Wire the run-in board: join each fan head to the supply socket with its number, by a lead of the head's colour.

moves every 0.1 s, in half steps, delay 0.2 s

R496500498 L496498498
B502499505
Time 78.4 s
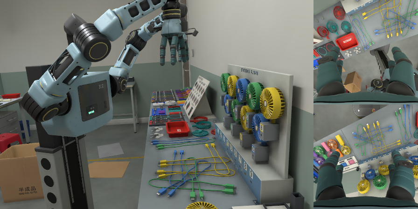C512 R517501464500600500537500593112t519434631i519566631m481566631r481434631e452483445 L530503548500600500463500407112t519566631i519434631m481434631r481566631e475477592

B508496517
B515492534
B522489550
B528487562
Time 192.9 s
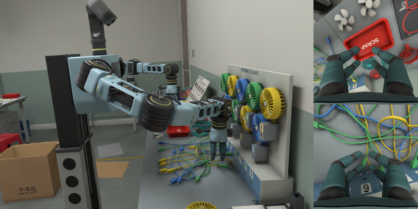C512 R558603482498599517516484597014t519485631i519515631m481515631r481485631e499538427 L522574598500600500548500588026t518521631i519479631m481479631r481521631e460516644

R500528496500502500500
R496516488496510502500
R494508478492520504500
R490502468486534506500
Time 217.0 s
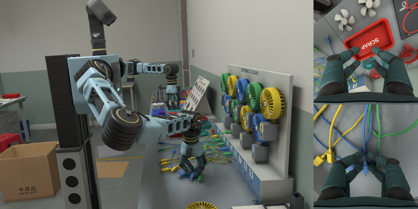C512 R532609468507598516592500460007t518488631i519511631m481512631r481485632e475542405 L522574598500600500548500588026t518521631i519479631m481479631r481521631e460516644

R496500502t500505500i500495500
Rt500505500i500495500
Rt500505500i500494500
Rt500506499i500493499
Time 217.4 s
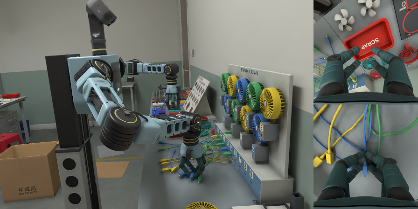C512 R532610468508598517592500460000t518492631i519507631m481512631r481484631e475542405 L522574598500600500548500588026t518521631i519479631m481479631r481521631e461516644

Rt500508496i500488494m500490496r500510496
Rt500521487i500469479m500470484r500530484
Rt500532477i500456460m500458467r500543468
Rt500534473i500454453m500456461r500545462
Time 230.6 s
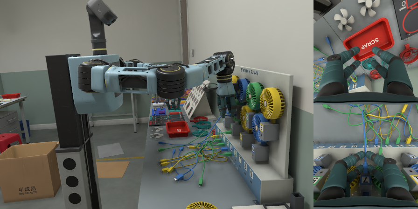C512 R571561493507600500501500600000t518491631i519507631m481510630r481489630e511517442 L522575598500600500548500588026t518521631i519479631m481479631r481521631e461516644

R496496498t500531479i500460464m500460467r500541467
R498496498t500517490i500476483m500475485r500526485
Rt500498498i500501497m500499498r500503498
Rt500491501i500511500m500508501r500494501
R498498498t500489501i500512501m500509501r500493501
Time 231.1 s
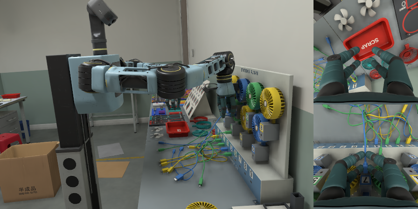C512 R571561493507600500501500600000t518491631i519507631m481510630r481488630e511517442 L522574598500600500548500588026t518521631i519479631m481479631r481521631e460516644

Rt500490501i500512501m500508501r500493500
Rt500497500i500505500m500504500r500496500
R500498498i500501500m500501500r500499500
R496494498m500499500
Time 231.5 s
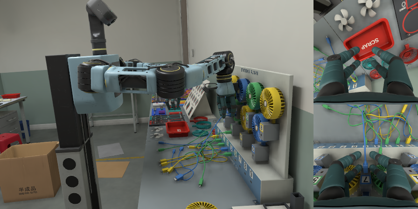C512 R571560493507600500501500600019t518482631i519517631m481518631r481483631e511517442 L522574598500600500548500588026t518521631i519479631m481479631r481521631e460516644

R492488498r500501500
R482478498
R470470496500504500500t500499500m500501500r500499500e496484482
R444464494500516502500i500501500m500501500r500499500
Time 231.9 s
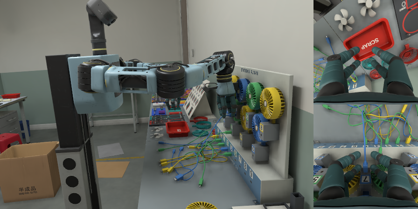C512 R571560493507600500501500600021t518482631i519519631m481519631r481481631e511517442 L522574598500600500548500588026t518521631i519479631m481479631r481521631e460516644

R418462493500534504500
R388468489502562506500
R368478483504588510500e471498432
R366502475504610510500e465500426
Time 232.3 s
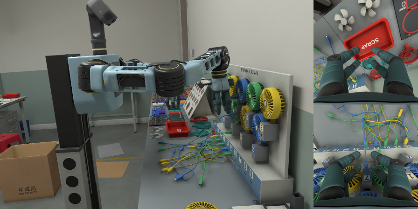C512 R564555493507600499508500600022t518481631i519519631m481519631r481481631e510515437 L522574598500600500548500588026t518521631i519479631m481479631r481521631e460516644

R378524467504624510500e459508424
R404554459504634508500e459524434
R428578453504638506500e455538438
R446594446504642504500e451540440
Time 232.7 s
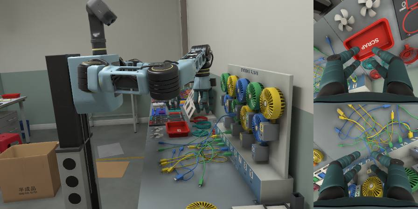C512 R545554490503600499556499583022t518481631i519519631m481519631r481481631e505515426 L522574598500600500548500588026t518521631i519479631m481479631r481521631e460516644

R456604444502642502500
R460606444502642502500
R464608444500640500500
R464608444500640500500
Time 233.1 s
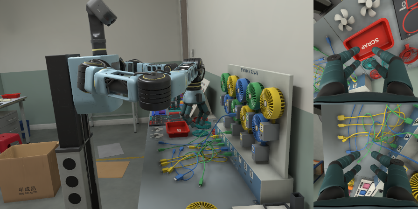C512 R536567482501600500597499523023t518481631i519519631m481519631r481481631e498521416 L522574598500600500548500588026t518521631i519479631m481479631r481521631e460516644

R464608444500636500500
R464602448500624500500
R462598452500604500500
R460586458500574500500
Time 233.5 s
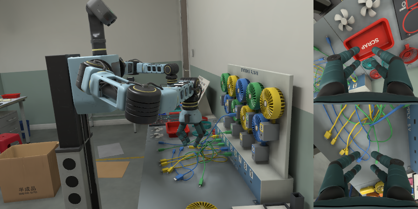C512 R530584474500600500587500450023t518481631i519519631m481519631r481481631e489528409 L522574598500600500548500588026t518521631i519479631m481479631r481521631e460516644

R462574466500546498500
R468556476
R474540484
R484522490
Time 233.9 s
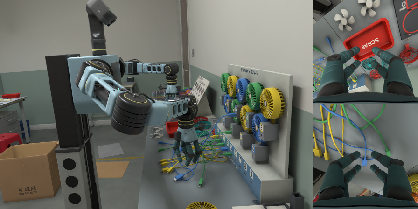C512 R525598467500600500555500416023t518481631i519519631m481519631r481481631e482532405 L522574598500600500548500588026t518521631i519479631m481479631r481521631e460516644

R490512494
hold
hold
hold
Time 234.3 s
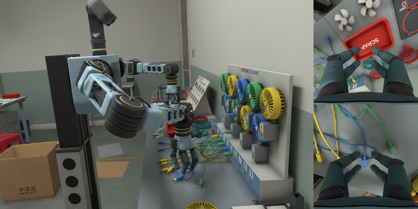C512 R522603465501600500551499414023t518481631i519519631m481519631r481481631e479533403 L522574598500600500548500588026t518521631i519479631m481479631r481521631e461516644

hold
R490506498500504500500
R484512498502508498500
R484520498502508498500
R488526498
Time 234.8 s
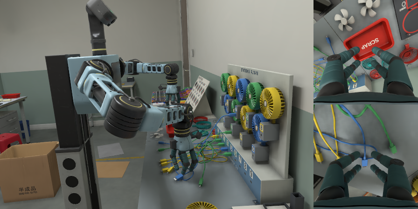C512 R521604465500600500551500414023t518481631i519519631m481519631r481481631e479533403 L522574598500600500548500588026t518521631i519479631m481479631r481521631e461516644

R494532498
R496536498
R500528500
R500518500
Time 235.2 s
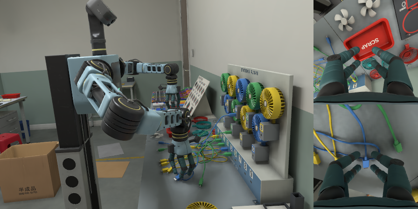C512 R520608465501600500548500412023t518481631i519519631m481519631r481481631e477534403 L522574598500600500548500588026t518521631i519479631m481479631r481521631e461516644

R504508504
R508504506t500504500i500495500m500495500r500505500
R508502506
R506504504t500504500m500495500r500505500
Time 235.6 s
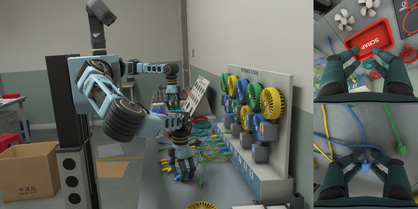C512 R520611465501600500548500412022t518481631i519519631m481519631r481481631e478535404 L522574598500600500548500588026t518521631i519479631m481479631r481521631e461516644

Rt500504500i500495500m500495500r500505500
Rt500504500i500495500m500500499r500499500
Rt500504500i500495500m500500499r500499500
Rt500504500i500495500m500500499
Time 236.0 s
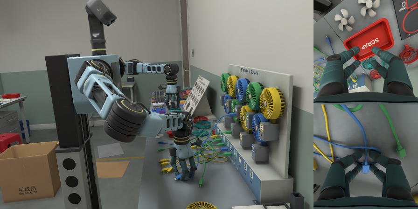C512 R521611466501600500548500412011t518486631i519514631m481515631r481485631e479536405 L522574598500600500548500588026t518521631i519479631m481479631r481521631e461516644

Rt500504500i500495500
Rt500504500i500495500m500501500
Rt500505500i500495500
Rt500505500i500495500
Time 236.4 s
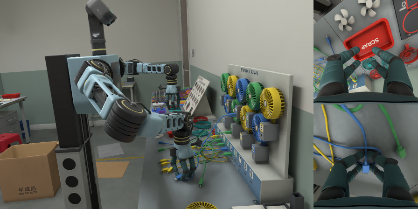C512 R521612466501600500548500412001t518491631i519508631m481516631r481484631e479536405 L522574598500600500548500588026t518521631i519479631m481479631r481521631e461516644

Rt500505500i500494500
Rt500506499m500501500
Rt500507499i500498499
Rt500515492i500478488m500481493r500520492
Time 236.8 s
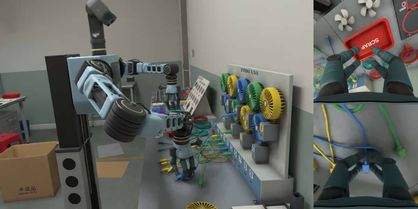C512 R521611466502600501548500412000t518493632i519507632m481517631r481484631e479536405 L522574598500600500548500588026t518521631i519479631m481479631r481521631e461516644

Rt500527482i500462471m500463478r500538477
R498500498t500534472i500452453m500454463r500546462
R498490500t500532474i500453455m500456464
R502472502i500454455r500544463
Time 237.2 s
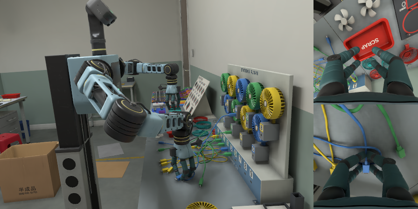C512 R521611466502600500548500412000t518496631i519506632m481514630r481487630e479536405 L522574598500600500548500588026t518521631i519479631m481479631r481521631e461516644

R508452504500496500500
R516438506500480500500
R524432506500458500500
R526440502498428500500
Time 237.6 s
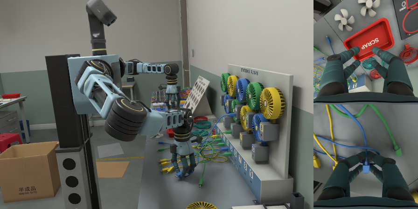C512 R522607466501600501549500413000t518497630i519506632m481514630r481488630e479535404 L522574598500600500548500588026t518521631i519479631m481479631r481521631e461516644

R528450496498400500500
R526460490498378500500e516474502
R524468488498366500500e514472500
R524472488498360500500
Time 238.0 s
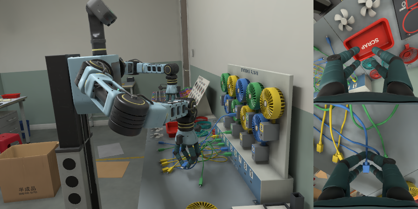C512 R526598466501600500578499438000t518497630i519506632m481514630r481488630e481532404 L522574598500600500548500588026t518521631i519479631m481479631r481521631e461516644

R528474488498358498500
R532480492498358498500t500531476
R540484496500358498500
R546490500500358500500
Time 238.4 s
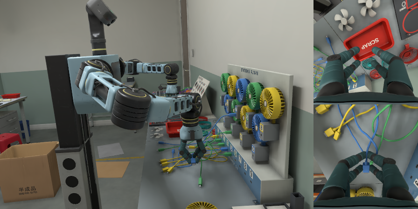C512 R531594464501600500600499507000t518497630i519506632m481514630r481488630e483528404 L522574598500600500548500588026t518521631i519479631m481479631r481521631e461516644

R552492502500358498500
R558500501500360498500e534494526
R564510503500364496500e536496530
R572524501498382494500
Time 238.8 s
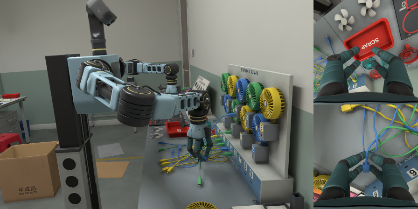C512 R538592464501600501568498573000t518497630i519506632m481514630r481488630e486527407 L522574598500600500548500588026t518521631i519479631m481479631r481521631e461516644

R578536501498406494500
R576544499500436494500
R568546499500464496500
R554540500
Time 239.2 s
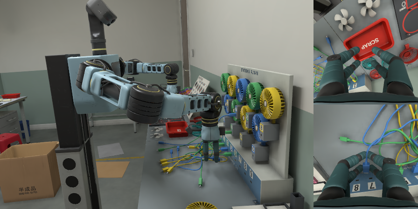C512 R549596465502600502513498599000t518497630i519506632m481514630r481488630e492527412 L522574598500600500548500588026t518521631i519479631m481479631r481521631e461516644

R538530498
R522518498
R512510500
R504504500500500498500
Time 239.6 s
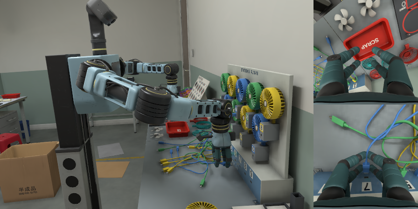C512 R558602465502600502502498600000t518497630i519506632m481514630r481488630e497530418 L522574598500600500548500588026t518521631i519479631m481479631r481521631e460516644

hold
hold
hold
hold
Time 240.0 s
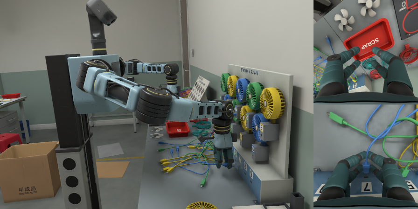C512 R559603465503600502502498600000t518497630i519506632m481514630r481488630e497531419 L522574598500600500548500588026t518521631i519479631m481479631r481521631e460516644

hold
R504502498496496492500
R510502498494494486500
R514504498494494486500
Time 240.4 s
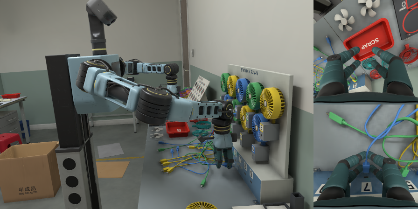C512 R559603465503600502502498600000t518497630i519506632m481514630r481488630e497531419 L522574598500600500548500588026t518521631i519479631m481479631r481521631e460516644

R514502498
R516502498
R518504498
R518506500
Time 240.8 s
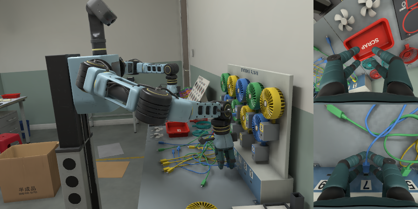C512 R562604465509600500499500600000t518497630i519506632m481514630r481488630e497531419 L522574598500600500548500588026t518521631i519479631m481479631r481521631e460516644

R516506498
R512504500
R508500500
R508498500500500498500
